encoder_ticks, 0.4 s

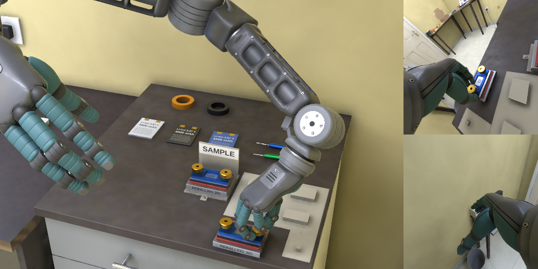R joints 89 41 -74 121 -139 85 -56, 571 -60 1243, 46 52 -72, 81 -58 10, 96, tips 15 -12 123, 21 106 124, 4 106 125, -13 107 122. L joints 68 46 -91 60 122 -76 -108, 536 319 846, -1 2 -100, 36 93 1, 26, tips 14 -26 125, 24 -67 125, 7 -68 126, -10 -41 60. Torso joints 399. Base. Camera 966 -362 1547, -54 65 -53, 77 64 -1
3062,2517,1206,3420,469,3021,1414,96,15,-12,123,21,106,124,4,106,125,-13,107,122,2821,2574,1010,2732,3439,1181,820,26,14,-26,125,24,-67,125,7,-68,126,-10,-41,60,399,0,0,2048

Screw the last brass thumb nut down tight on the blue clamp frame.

3061,2517,1205,3420,467,3020,1415,96,15,-12,123,21,106,124,4,106,125,-13,107,122,2802,2750,980,3000,3375,1592,1353,27,14,-26,125,24,-68,125,7,-68,126,-10,-41,66,400,0,0,2048
